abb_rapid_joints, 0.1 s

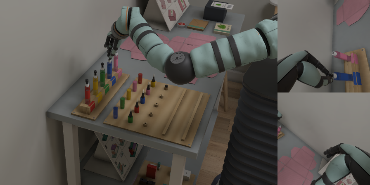R joints 116 76 -70 124 -123 106 -139, 419 -157 423, 0 0 -100, 100 0 0, 81, tips 13 -10 103, 18 89 104, 3 90 105. L joints 56 43 -38 79 69 -73 17, 638 220 130, 15 21 -97, -82 58 0, 1, tips 13 -28 105, 14 -46 106, 5 -36 58. Torso joints 273. Base. Camera -19 1213 765, 39 -73 -56, -87 -50 5
T_ROB_R: MoveAbsJ [115.9,75.9,-70.0,123.5,-123.1,106.0,-138.7], vmax, fine, tool0;
T_ROB_R: g_MoveTo 80.6;
T_ROB_R: Set_thumb [12.6,-10.3,103.3];
T_ROB_R: Set_index [17.8,89.0,104.3];
T_ROB_R: Set_middle [3.4,89.6,105.3];
T_ROB_L: MoveAbsJ [55.8,43.2,-38.0,79.5,69.3,-73.3,17.0], vmax, fine, tool0;
T_ROB_L: g_MoveTo 1.2;
T_ROB_L: Set_thumb [12.6,-27.6,104.9];
T_ROB_L: Set_index [13.6,-46.3,105.9];
T_ROB_L: Set_middle [5.4,-36.5,57.9];
Set_torso [272.8];
Set_base [0.0,0.0,0.0];

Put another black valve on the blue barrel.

T_ROB_L: MoveAbsJ [55.9,42.8,-38.0,78.5,69.0,-72.6,16.2], vmax, fine, tool0;
T_ROB_L: g_MoveTo 0.0;
T_ROB_L: Set_thumb [13.2,-32.9,103.7];
T_ROB_L: Set_index [15.1,-40.4,104.1];
T_ROB_L: Set_middle [5.3,-36.5,57.8];
Set_base [-0.1,-0.1,0.0];
